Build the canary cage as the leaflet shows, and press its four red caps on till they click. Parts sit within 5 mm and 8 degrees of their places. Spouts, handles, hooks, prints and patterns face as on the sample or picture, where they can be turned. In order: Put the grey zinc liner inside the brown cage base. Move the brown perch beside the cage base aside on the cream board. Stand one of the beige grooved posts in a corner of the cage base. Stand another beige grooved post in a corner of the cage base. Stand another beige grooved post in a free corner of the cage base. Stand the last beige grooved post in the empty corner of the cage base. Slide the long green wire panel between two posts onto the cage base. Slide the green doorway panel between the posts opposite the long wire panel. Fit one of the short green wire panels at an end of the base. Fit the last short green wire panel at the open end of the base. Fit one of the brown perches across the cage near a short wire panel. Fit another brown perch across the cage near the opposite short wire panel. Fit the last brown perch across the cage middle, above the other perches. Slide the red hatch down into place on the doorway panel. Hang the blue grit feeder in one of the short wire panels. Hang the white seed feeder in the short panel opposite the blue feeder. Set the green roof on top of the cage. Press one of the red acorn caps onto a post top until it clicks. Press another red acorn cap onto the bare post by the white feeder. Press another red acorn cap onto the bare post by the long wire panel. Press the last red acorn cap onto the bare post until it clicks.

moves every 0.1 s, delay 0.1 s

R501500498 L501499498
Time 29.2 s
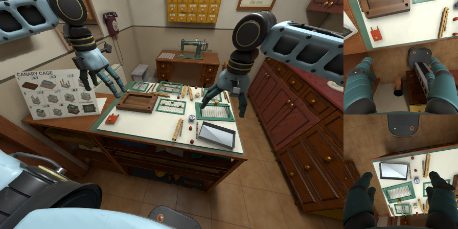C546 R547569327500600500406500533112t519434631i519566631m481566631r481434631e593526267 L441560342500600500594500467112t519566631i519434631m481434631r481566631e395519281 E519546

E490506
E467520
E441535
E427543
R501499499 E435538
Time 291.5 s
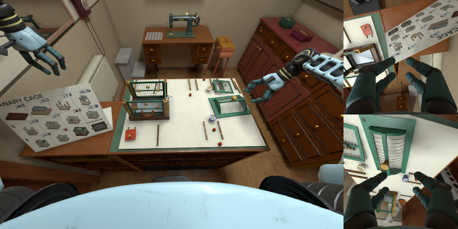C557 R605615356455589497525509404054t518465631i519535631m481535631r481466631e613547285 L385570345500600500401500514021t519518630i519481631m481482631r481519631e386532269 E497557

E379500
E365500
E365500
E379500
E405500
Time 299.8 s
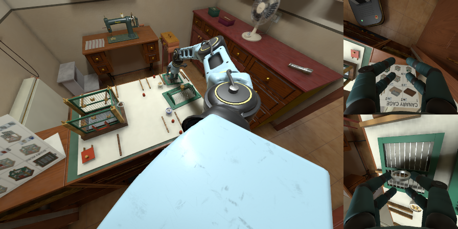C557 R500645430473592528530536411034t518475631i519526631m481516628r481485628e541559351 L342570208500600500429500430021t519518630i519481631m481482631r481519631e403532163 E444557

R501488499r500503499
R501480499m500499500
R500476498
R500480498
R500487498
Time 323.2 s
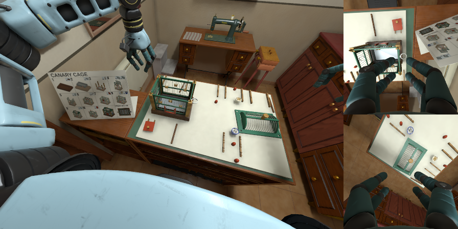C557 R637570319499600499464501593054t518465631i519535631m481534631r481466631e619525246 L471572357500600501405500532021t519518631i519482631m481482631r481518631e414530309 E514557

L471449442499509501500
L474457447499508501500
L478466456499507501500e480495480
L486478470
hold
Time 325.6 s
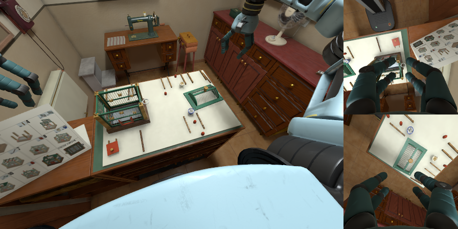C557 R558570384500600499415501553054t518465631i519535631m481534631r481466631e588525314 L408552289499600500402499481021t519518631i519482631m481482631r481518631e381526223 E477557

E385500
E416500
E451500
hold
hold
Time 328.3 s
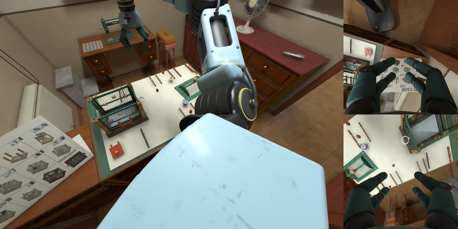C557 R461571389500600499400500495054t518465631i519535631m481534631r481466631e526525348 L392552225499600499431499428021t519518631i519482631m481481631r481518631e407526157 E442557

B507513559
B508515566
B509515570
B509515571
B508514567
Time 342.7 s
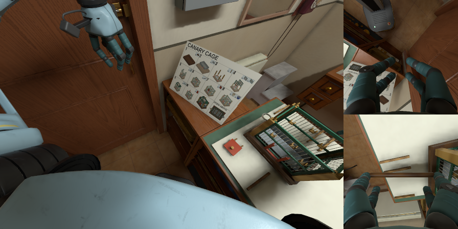C557 R681603294496599513404500473112t518431630i519573628m481559633r481444635e627545236 L460553334500600500410500543021t519518631i519482631m481481631r481518631e397526295 E514557

B490486430
Rt500510503i500485505m500499500r500501500 B490486429
Rt500508503i500487505m500503499r500497499 B490487432
Ri500488505m500505499r500495499 B491488440
Ri500486505m500503499r500497499 B493490450
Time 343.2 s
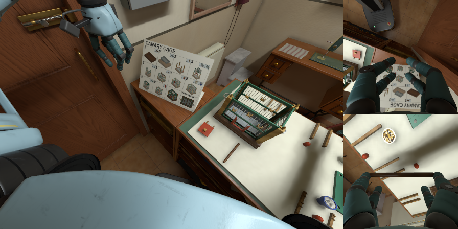C557 R680603294496599514404500473112t518431630i519572628m481555634r481448635e626545237 L460553334499600500410499543021t519518631i519482631m481481631r481518631e396526295 E514557

Rt500509503m500501500 B495493463
Rt500508503 B497496479
Rm500501500r500499500 B499498491
Rt500509503i500485505m500499500r500501500 B500497488
Rm500498500 B500493474
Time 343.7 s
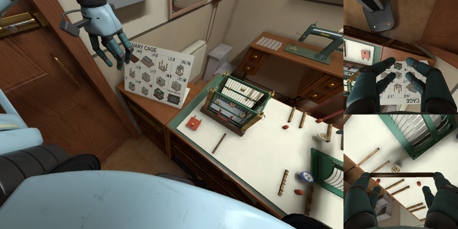C557 R680603295496599514404500473112t518431630i519572628m481558634r481445634e627545234 L460553334499600500410500543021t519518631i519482631m481481631r481518631e399527297 E514557

Rt500510504i500483506m500497501r500503501 B499489458
Rt500511504i500482507m500497501r500504501 B498486446
Ri500481507m500497501 B497484437
Ri500483506m500499500r500501500 B497483431
Rt500509503i500485505m500501499r500499499 B497483428
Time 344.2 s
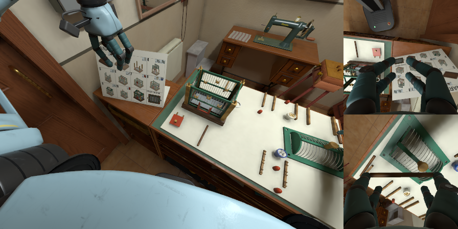C557 R681603294496599514404500473112t518431630i519572628m481554634r481449635e626545237 L460553334499600500410500543021t519518631i519482631m481481631r481518631e396526295 E514557

Rt500508503i500486505m500504499r500496499 B497483430
Rt500507503i500488505m500505499r500495499 B497484437
Rm500505499r500495499 B498487446
Ri500489504 B499490458
Rt500506502i500490504m500503499r500496499 B499493472
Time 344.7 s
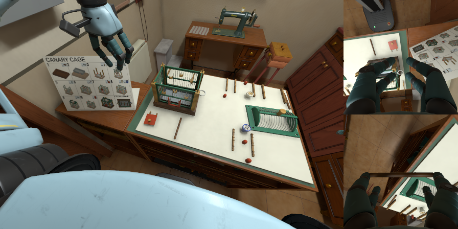C557 R680603294496599514404499473112t518431630i519572628m481558633r481444634e626545236 L460553334499600500410499543021t519518631i519482631m481481631r481518631e396526296 E514557

Rt500505502i500491504m500504499r500496499 B500497488
Rm500504499r500496499
Ri500490504m500502499r500499500
Rt500506502i500489504m500499500
Rm500499500
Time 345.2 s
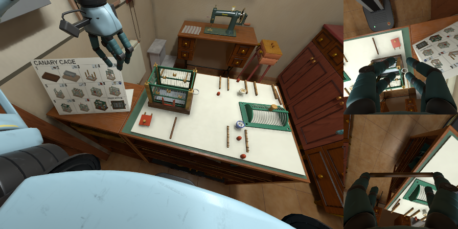C557 R681602294496599514404500473112t518431630i519572628m481562632r481440633e628545233 L460553334500600500410500543021t519518631i519482631m481481631r481518631e399527297 E514557

Ri500490504
Rt500509503i500487505m500497501r500504501
Rt500512504i500483506m500492502r500508502
Ri500482506r500508502
Ri500481506m500494502r500506501
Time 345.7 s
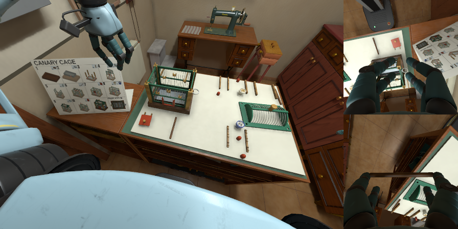C557 R681603294496599514404500473112t518431630i519572628m481558633r481445635e627545234 L460553334499600500410500543021t519518631i519482631m481481631r481518631e399526297 E514557

Ri500482506r500504501
Rm500498501
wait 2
R486492508501496501500 L514496501498500495500t500501501i500499500m500499501r500501500
R473487518503492501500 L531494504496499490500
R456485529504488503500 L552499507494499485500t500501500m500499500
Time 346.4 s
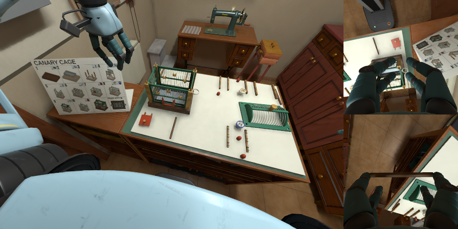C557 R680602295496599514404500472112t518432630i519572628m481553635r481450636e627545234 L461553334500600499410501543021t519519631i519482631m481481631r481518631e399526298 E514557

R443487537506485504500 L567507509492499482500
R434490540507483505500 L577515510492499480500e533501525
R429493540507482506500 L581520510492499479500e536504526
R426494539507481507500 L582523509492499479500e538507525
R424495536508481508500 L583526509492498480500
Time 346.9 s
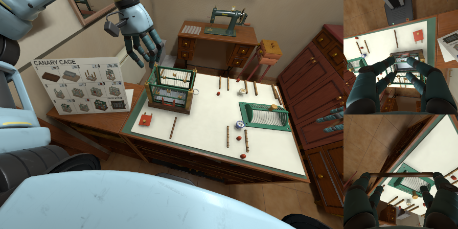C557 R659598309488597519411498454112t518432630i519572628m481553635r481450636e627544231 L487556338522597489412524541023t519520631i519481631m481480631r481519631e411525306 E514557

R423495534508482509500 L582528509492498480500
R422495532509482510500 L582529508493498480500
R422495530509483511500e497498514 L582530508493498480500e546525521
R420495528509483511500e497498515 L581532507493498481500e550526518
R420494525510484512500e496498516 L578533506493499481500e550530515
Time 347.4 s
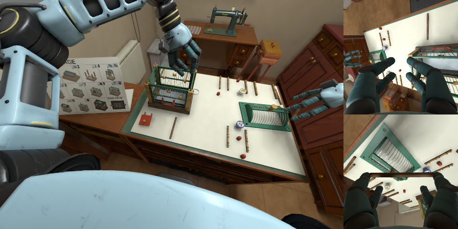C557 R629596323472593525426496433112t518432630i519572628m481553635r481450636e627544234 L520566341546586479421550535023t519520631i519481631m481480631r481519631e428532316 E514557

R419492524510484512500 L573533504494499482500e549532511
R419491521511485513500 L559528502495499486500
R418489519511486514500 L543522499497498490500
R418488517511487515500 L527515498498499493500
R418486515512487516500 L516510498
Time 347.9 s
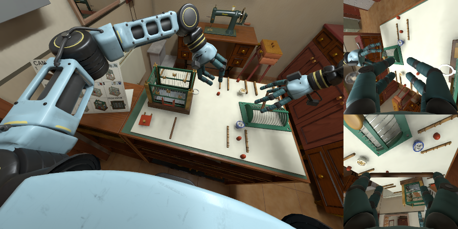C557 R598594333453584528442495419112t518432630i519572628m481553635r481450636e625544240 L547578342562573472433568529023t519520631i519481631m481480631r481519631e446542320 E514557

R421484513513488516500 L509506498
R426484511513490516500 L504503499
R439485508511492514500
R454488505508494511500
R469492503506496508500
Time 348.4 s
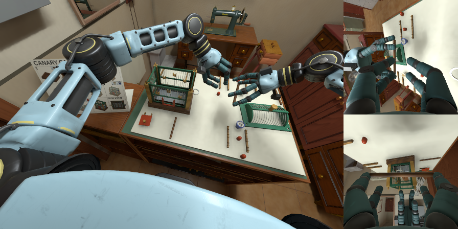C557 R568588338433567532456499410112t518432630i519572628m481553635r481450636e624546246 L552581342565571472435571528023t519520631i519481631m481480631r481519631e449545320 E514557

R480494502
R488497501502499503500
R493498500
R496498499501500501500 L499500499
R497499499
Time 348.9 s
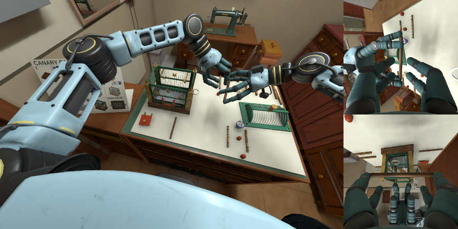C557 R560586340428561532459500409112t518432630i519572628m481553635r481450636e623547249 L552581342565571472435571528023t519520631i519481631m481480631r481519631e449545320 E514557

R498499499
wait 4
L498499499
hold
hold
L503505497
L508510495
L512515494501500499500
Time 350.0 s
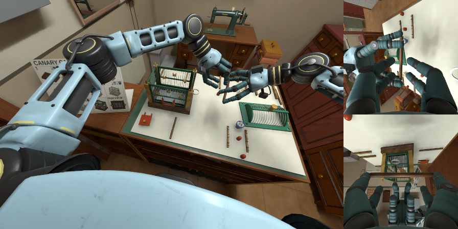C557 R559585340427560533459501409112t518432630i519572628m481553635r481450636e623547248 L552581342565571472435571528023t519520631i519481631m481480631r481519631e450545320 E514557

L513516493
L513516494
L512514494t500495500i500506500m500505500r500494500
L509511495
L505507496t500495500r500494500
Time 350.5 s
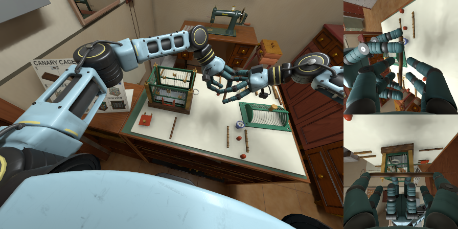C557 R559585340427560533459501409112t518432630i519572628m481553635r481450636e623547248 L558587340565571472436571529021t519519631i519481631m481481631r481519631e454548320 E514557

L502503497t500495500i500506500m500505500r500494500
Lt500495500i500506500m500505500r500494500
Lt500495500i500506500m500505500r500494500
Lt500497500i500501499m500505500r500499499
Lt500498499i500505498m500503499r500495498
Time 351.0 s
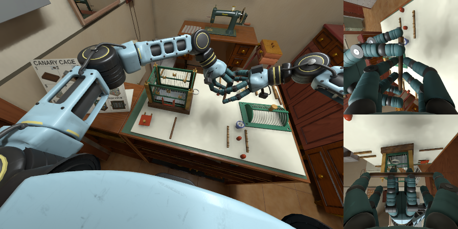C557 R559585340427560533459501409112t518432630i519572628m481553635r481450636e623547248 L560589339565571473436571529007t519512631i519488632m481488631r481511632e455549319 E514557

Lt500495497i500510495m500508496r500490495
Lt500492496i500515493m500512494r500485493
Lt500491496m500513494r500485493
Lt500492497m500512495
Lr500486494
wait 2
R500499499t500505502i500491504
R501498498t501500500i500501500e499497502
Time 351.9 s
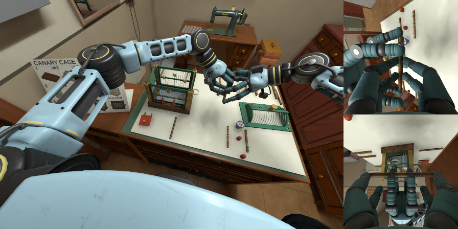C557 R559585340427560533459501409112t518431630i519572628m481553635r481450636e623547248 L560589339565571473436571529005t519510631i519489631m481489631r481510631e455549319 E514557

R504495497t500498499i500502499m500502500r500498500e500497500
R507492495t500496497i500504497m500505499r500495499e501495497
R513487492t500489493i500509493m500518493r500482493
R518483490t500491494i500506495m500521490r500477490
R523479488m500519490r500479490
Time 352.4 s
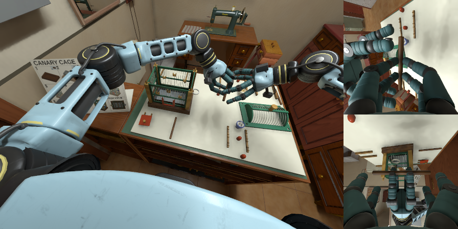C557 R563583338427560533459501409112t519424625i519578624m481562632r481441633e624546247 L560589339565571473436571529005t519510631i519489631m481489631r481510631e455549319 E514557

R524478488m500512493r500485492
R518483490m500507496r500491495
R510490494
hold
Ri500500501
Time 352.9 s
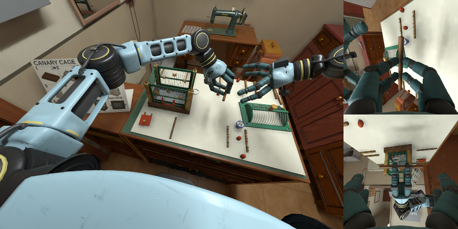C557 R570576335427560533459501409112t519421623i519580622m481578624r481422624e625545242 L559589339565571473436571529005t519510631i519489631m481489631r481510631e455549320 E514557

Rm500501499r500499499
hold
R501498498i500499500 L497499499500500502500
R512491496500498496500 L486495504502499509500e502485499
R527485493500495492500 L472491510504498517500e500473498
R548484489500493488500 L454485518507497527500e500462496
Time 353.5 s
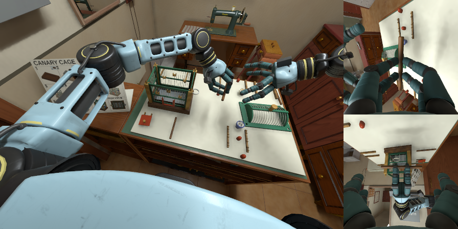C557 R572575334428561532460501408112t519421623i519579623m481579623r481421623e625545241 L558589340562574473432568529005t519510631i519489631m481489631r481510631e455548319 E514557

R564488484500491485500 L438482524509497534500e501459494
R575493482500490483500 L428480528511496538500e501459492
R580498480499489483500 L423480530512496539500e502463491
R582502480499488483500 L421482531512495539500e503468491
R582504480498488483500 L420485532513495539500e504474491
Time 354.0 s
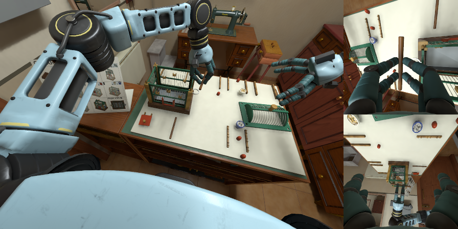C557 R599572329438575524473508404112t519421623i519579623m481579623r481421623e625542239 L533583351524596487409527532005t519510631i519489631m481489631r481510631e454533318 E514557

R581506480498488483500 L419490531513495539500e504479492
R577506481498488484500 L419495531514495539500e504485494
R567506483498489485500 L422505530515495539500i500514494m500513494e504492496
R553506486498491488500 L428514528515496537500e505499499
R534504490498494491500 L445521520512497528500e505504502
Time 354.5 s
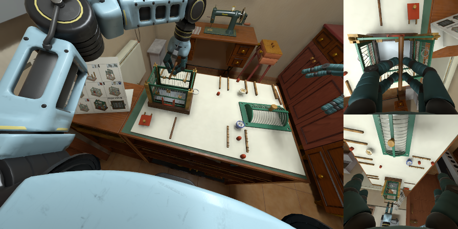C557 R630575321451586514490510401112t519421623i519579623m481579623r481421623e623540245 L501582364474596505407474525005t519510631i519489631m481489631r481510631e453525315 E514557

L463522513508498519500
L479520506
L488515502502499506500
L494510500501500503500
L496505500501500502500
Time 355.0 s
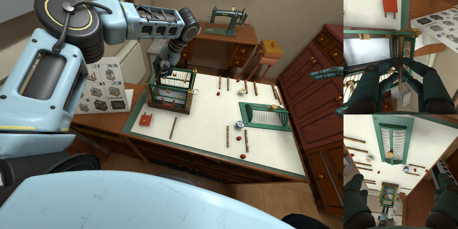C557 R637576320456589511495509401112t519421623i519579623m481579623r481421623e622539248 L488589369454588512414452520005t519510631i519489631m481489631r481510631e453527316 E514557

hold
L498501499
hold
hold
hold
hold
